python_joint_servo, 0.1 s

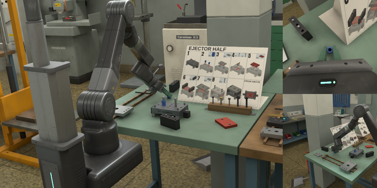R joints -10 48 82 114 -31 97, 669 30 23, 59 -38 -72, -54 -84 0, 19. Torso joints 456. Base. Camera -932 -913 652, 78 54 -31, 55 -83 -8
arm.servo_j([-0.181, 0.839, 1.440, 1.987, -0.549, 1.686])
arm.gripper.move(0.019)
torso.move(0.456)
base.move(0.000, 0.000, 0.000)

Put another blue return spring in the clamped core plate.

arm.servo_j([-0.180, 0.832, 1.437, 2.000, -0.552, 1.669])
arm.gripper.move(0.000)
